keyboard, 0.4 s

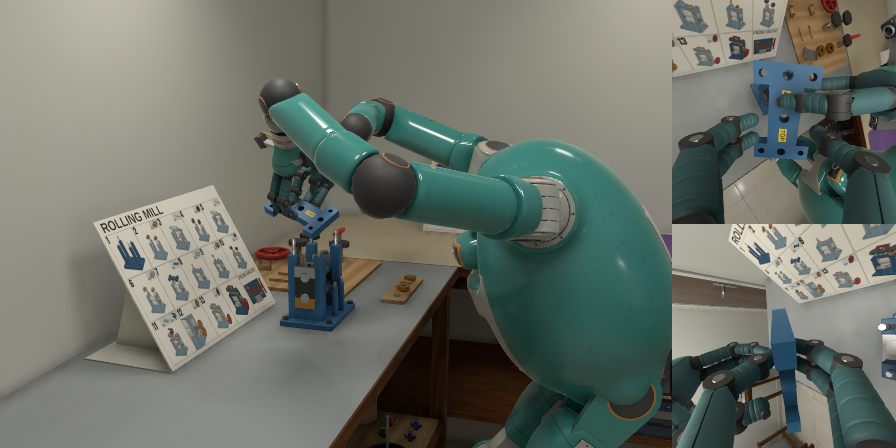R -82 302 1542, -52 55 -66, 19 82 54, 9, tips 0 -13 144, 12 13 146, -12 14 148. L -68 285 1501, 11 84 53, 64 -47 61, 56, tips 0 37 146, 12 -36 147, -12 -36 147. Base. Camera 1369, 0 22 98, 100 1 0

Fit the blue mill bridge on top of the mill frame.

R> x9 middle 0 -1 -1 L> d1 f18 w12 e1 j1
